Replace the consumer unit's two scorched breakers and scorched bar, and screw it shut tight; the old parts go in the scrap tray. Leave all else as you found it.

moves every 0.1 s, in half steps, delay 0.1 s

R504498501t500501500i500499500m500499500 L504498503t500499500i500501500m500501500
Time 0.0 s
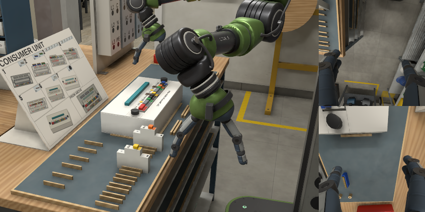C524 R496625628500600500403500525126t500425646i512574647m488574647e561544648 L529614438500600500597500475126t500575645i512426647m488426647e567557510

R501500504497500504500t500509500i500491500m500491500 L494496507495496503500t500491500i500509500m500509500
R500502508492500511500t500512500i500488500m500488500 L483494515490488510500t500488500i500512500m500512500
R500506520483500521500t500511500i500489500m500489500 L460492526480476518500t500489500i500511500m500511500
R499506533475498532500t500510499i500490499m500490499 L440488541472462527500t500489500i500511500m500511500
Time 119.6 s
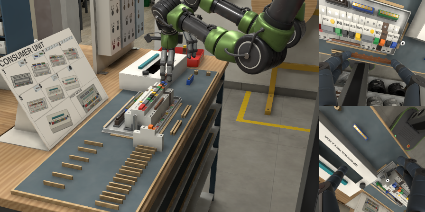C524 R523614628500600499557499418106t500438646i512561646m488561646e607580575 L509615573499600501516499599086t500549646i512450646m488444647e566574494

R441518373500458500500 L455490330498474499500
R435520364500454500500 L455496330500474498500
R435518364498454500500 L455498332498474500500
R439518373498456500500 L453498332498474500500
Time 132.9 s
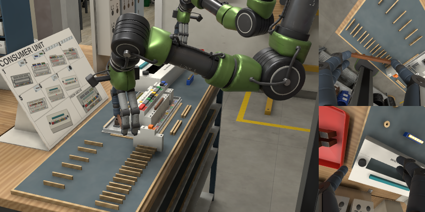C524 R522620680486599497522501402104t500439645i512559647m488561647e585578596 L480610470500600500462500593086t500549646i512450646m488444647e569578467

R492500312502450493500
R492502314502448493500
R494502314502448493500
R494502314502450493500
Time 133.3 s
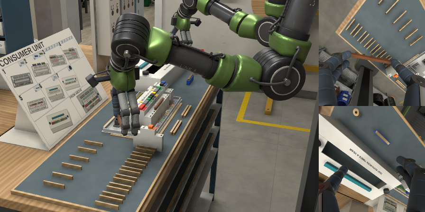C524 R521620647491600497550502413104t500439645i512559647m488561647e599580578 L480611470500600500462500593086t500549646i512450646m488444647e569578467

R494500314502450493500
R492500314502450493500
R493502316502450493500
R491502317502450493500
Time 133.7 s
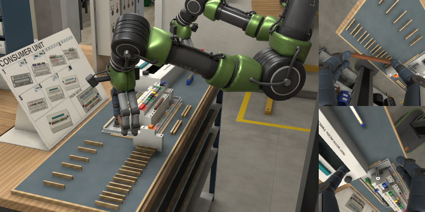C524 R520620615496600499573502432104t500439645i512559647m488561647e614578574 L480611470500600500462500593086t500549646i512450646m488444647e569578467

R484504316500456494500
R472506317499468496500
R463508320498482499500
R452508320498492499500
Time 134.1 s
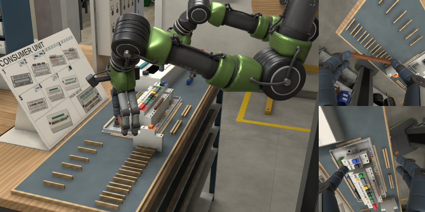C524 R517620583500600501589500454104t500439645i512559647m488561647e617578582 L480610470500600500462500593086t500549646i512450646m488444647e569578467

R449508321
R444510320498498499500
R444510320
R444508320498498500500
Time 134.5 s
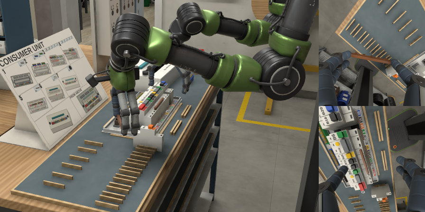C524 R507622549501600501590499457104t500439645i512559647m488561647e595580579 L479611470500600500462500593086t500549646i512450646m488444647e569578467

R448506327498498500500
R451506339
R460506366
R471504402498498500500
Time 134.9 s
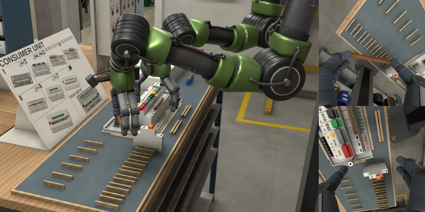C524 R498623522501600501591499458104t500439645i512559647m488561647e581578568 L480611470500600500462500593086t500549646i512450646m488444647e569578467

R483502442
R494498475
hold
hold
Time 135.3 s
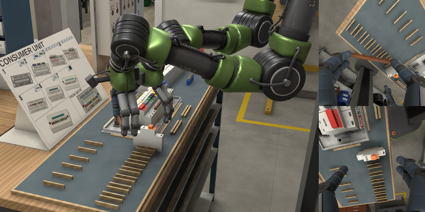C524 R494624509501600500591499458104t500439645i512559647m488561647e573575559 L480611470500600500462500593086t500549646i512450646m488444647e569578467

hold
hold
R502508501
R503518503
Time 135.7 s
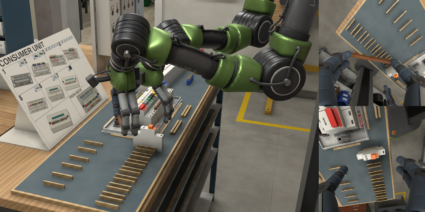C524 R494624509501600500591499459104t500439645i512559647m488561647e573575559 L480611470500600500462500593086t500549646i512450646m488444647e569578467

R501538506
R501554506498500500500
R501566506
R503566503
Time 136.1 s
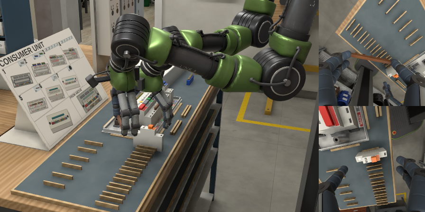C524 R494629509501600500591499459104t500439645i512559647m488561647e574575559 L480611470500600500462500593086t500549646i512450646m488444647e569578467

R503554503
R502540501
R502528501
R500520502
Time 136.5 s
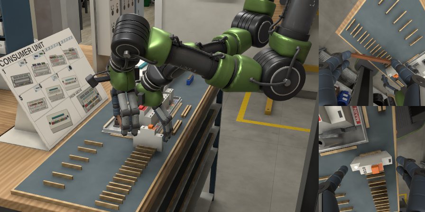C524 R494640509501600499591499459104t500439645i512559647m488561647e574575560 L480611470500600500462500593086t500549646i512450646m488444647e569578467

R502512501
hold
hold
hold
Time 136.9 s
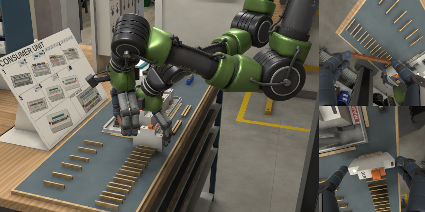C524 R494643509501600499591499459104t500439645i512559647m488561647e573575559 L480611470500600500462500593086t500549646i512450646m488444647e569578467

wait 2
Rt500508500i500482499
Ri500473500
Ri500474499
Ri500476498
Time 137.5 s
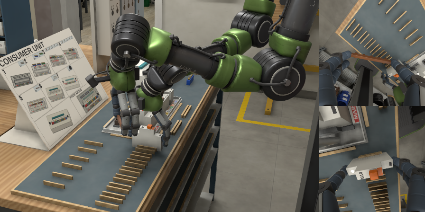C524 R494643509501600499591499459093t500443645i512546647m488561647e573575559 L480611470500600500462500593086t500549646i512450646m488444647e569578467

Rt500507501i500469495
Rt500512501i500469494
Rt500520502i500469493
Rt500527502i500469493
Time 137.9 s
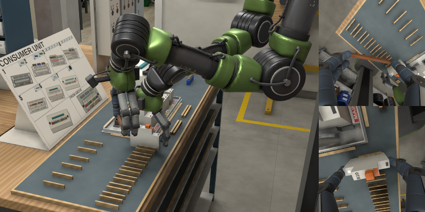C524 R494643509501600499591499459094t500439644i512539647m488561647e573575559 L480611470500600500462500593086t500549646i512450646m488444647e569578467

Rt500534501
Rt500539499
hold
hold
hold
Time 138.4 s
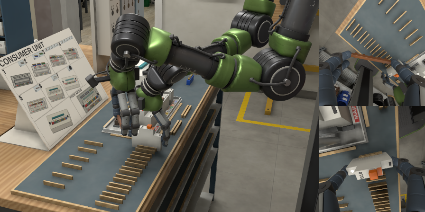C524 R494643509501600499591499459090t500446646i512546648m488561647e573575559 L480611470500600500462500593086t500549646i512450646m488444647e569578467

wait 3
R503500503
hold
hold
R502486501
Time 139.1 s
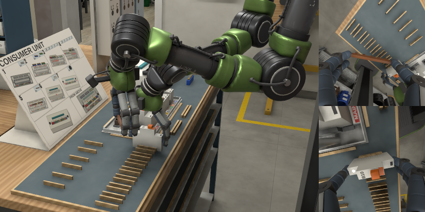C524 R494643509501600499591499459089t500448646i512547648m488561647e574575559 L480611470500600500462500593086t500549646i512450646m488444647e569578467

R502470501
R502436501
R503406503
R504376516
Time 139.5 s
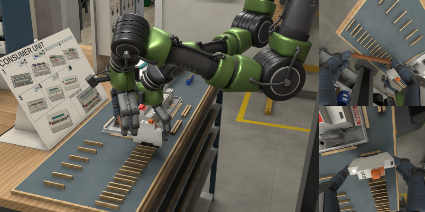C524 R494636509501600499591499459089t500448646i512548648m488561647e574575560 L480611470500600500462500593086t500549646i512450646m488444647e569578467

R505370536
R510404580
R513450625
R516484655
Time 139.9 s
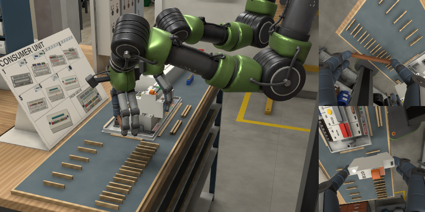C524 R495617517501600499591499459089t500449646i512548648m488561647e576576563 L480611470500600500462500593086t500549646i512450646m488444647e569578467

R518496662 L503498503
R518498662
R518498662
R516498663
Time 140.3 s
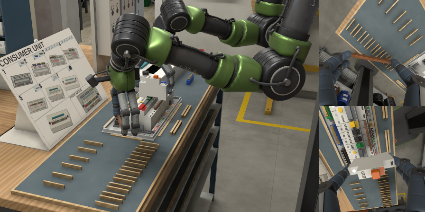C524 R497616546501600498591498459089t500449646i512548648m488561647e587580575 L480611470500600500462500593086t500549646i512450646m488444647e569578467

R517500659
R515502651
R515506634
R510514598
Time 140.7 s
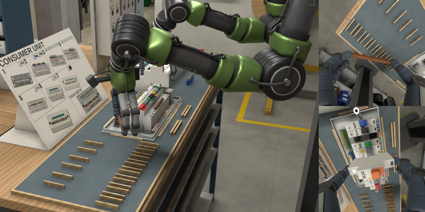C524 R500616573501600498591498459089t500449646i512548648m488561647e597580580 L480611470500600500462500593086t500549646i512450646m488444647e569578467

R507520560
R504516526
hold
hold
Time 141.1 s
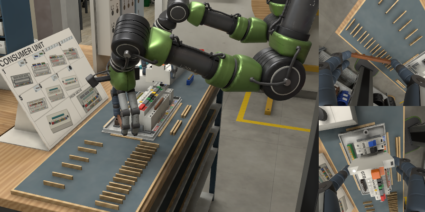C524 R501619584501600499591498459089t500449646i512548648m488561647e601580581 L480611470500600500462500593086t500549646i512450646m488444647e569578467

R502500500
hold
hold
R502504500500502500500
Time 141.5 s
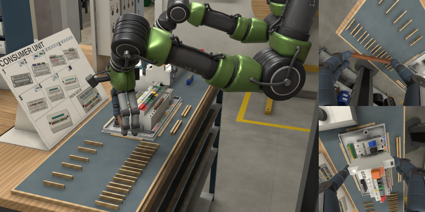C524 R501620584501600499591499459089t500449646i512548648m488561647e601580581 L480611470500600500462500593086t500549646i512450646m488444647e569578467

R500512500500502498500
R500520500500502498500
R500524500
R502532500
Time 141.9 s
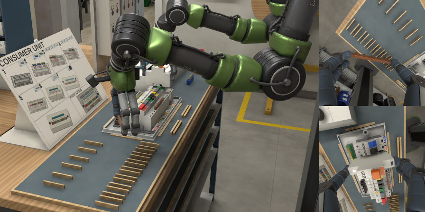C524 R501622584502600499591498458089t500449646i512548648m488561647e601580581 L480611470500600500462500593086t500549646i512450646m488444647e569578467

R504538499
R504544499
R502548500
R502552501
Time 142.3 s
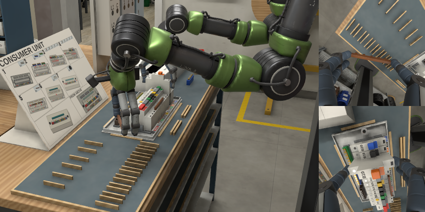C524 R501629584502600499591498458089t500449646i512548648m488561647e602580581 L480611470500600500462500593086t500549646i512450646m488444647e569578467

R502550501
R502540501
R502530500
R502522500
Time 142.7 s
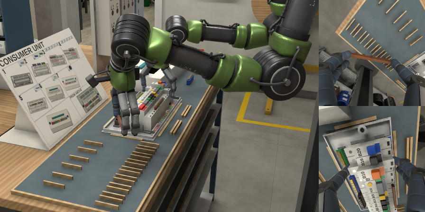C524 R501638584502600499591498458089t500449646i512548648m488561647e602580581 L480611470500600500462500593086t500549646i512450646m488444647e569578467

R502520500
R502520501
R502518501
R504522501
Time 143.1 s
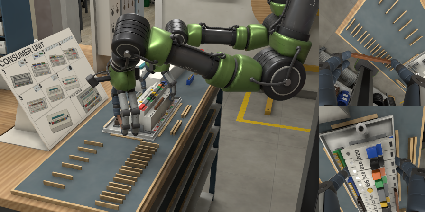C524 R500640584502600499591498458088t500450646i512549647m488561647e602580581 L480610470499600500462500593086t500549646i512450646m488444647e569578467

R504524501
hold
hold
R504514501
R506506500
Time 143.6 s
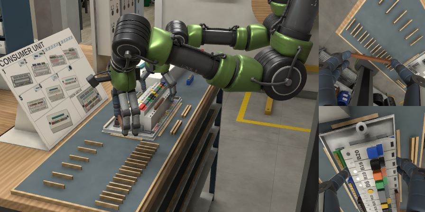C524 R500641584501600499591499458087t500451646i512551647m488561647e601580581 L480611470499600500462500593086t500549646i512450646m488444647e569578467

R506500500
R506494500
hold
hold
